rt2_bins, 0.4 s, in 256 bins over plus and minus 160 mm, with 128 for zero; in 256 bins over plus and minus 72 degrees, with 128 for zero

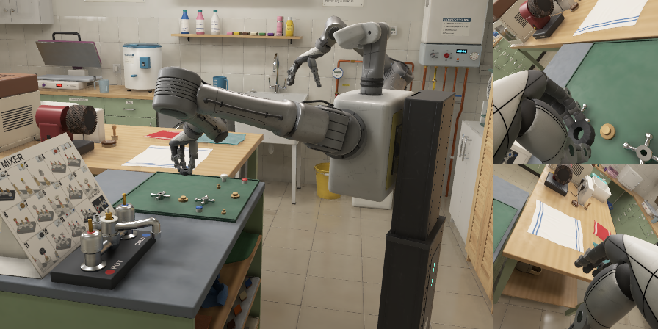R 446 -401 1237, 0 0 -100, 100 0 0, 104, tips 9 -10 133, 25 112 135, 7 113 135, -11 113 131. L 606 158 997, 0 -1 -100, -97 24 0, 29, tips 15 -26 134, 26 -70 135, 7 -71 135, -11 -47 60. Base. Camera -352 1360 1464, 49 -82 -28, -86 -52 2

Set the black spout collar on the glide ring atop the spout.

0 128 128 128 128 128 128 0 128 128 128 128 128 128 128 128 128 128 128 128 131 203 143 128 128 135 221 128 128 128 128 128 128 128 128 128 128 128 128 128 128 128
